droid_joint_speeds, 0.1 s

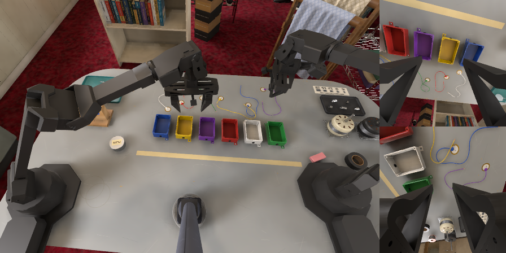R joints 30 3 102 -3 76 136, 376 -298 993, 1 -6 -100, 97 -25 2, 32. L joints 64 39 43 0 99 67, 288 -6 1015, -1 1 -100, -5 100 1, 66. Camera -91 0 1504, 53 0 -85, -1 -100 0

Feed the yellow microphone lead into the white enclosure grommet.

[0.09, 0.57, -0.18, 0.09, -0.27, 1.65, 0.61, 0.00, 0.00, 0.00, 0.00, 0.00, 0.00, 0.00]
